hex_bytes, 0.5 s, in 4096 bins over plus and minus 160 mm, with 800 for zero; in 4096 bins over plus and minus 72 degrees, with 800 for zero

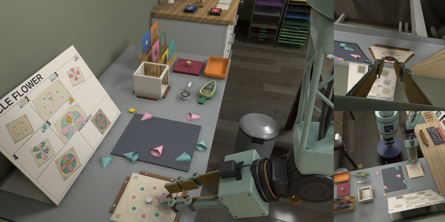R 18 611 419, -77 58 25, -30 1 -96, 37. Camera 666, 0 62 78, 100 -1 0

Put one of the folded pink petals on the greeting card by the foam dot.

84481182780E80D805D19
